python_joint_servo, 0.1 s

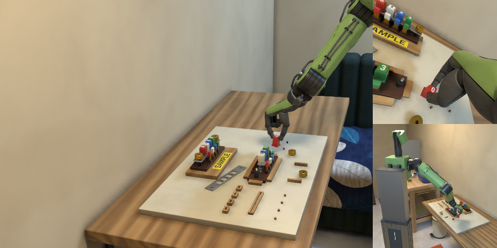R joints -44 56 96 -50 105, 218 -545 898, -1 -3 -100, 43 -90 3, 7, tips 15 30 125, 16 59 125, 6 44 68, -10 42 60. Torso joints 899. Base. Camera 1128 653 1491, -41 -84 -34, -89 45 -5
arm.servo_j([-0.769, 0.971, 1.672, -0.865, 1.839])
arm.gripper.move(0.007)
arm.move_thumb(0.015, 0.030, 0.125)
arm.move_index(0.016, 0.059, 0.125)
arm.move_middle(0.006, 0.044, 0.068)
arm.move_ring(-0.010, 0.042, 0.060)
torso.move(0.899)
base.move(0.000, 0.000, 0.000)

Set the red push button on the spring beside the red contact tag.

arm.servo_j([-0.771, 0.972, 1.672, -0.864, 1.841])
arm.gripper.move(0.000)
arm.move_thumb(0.015, 0.034, 0.124)
arm.move_index(0.016, 0.055, 0.124)
arm.move_middle(0.006, 0.044, 0.069)
arm.move_ring(-0.010, 0.041, 0.061)
base.move(0.000, 0.000, -0.008)
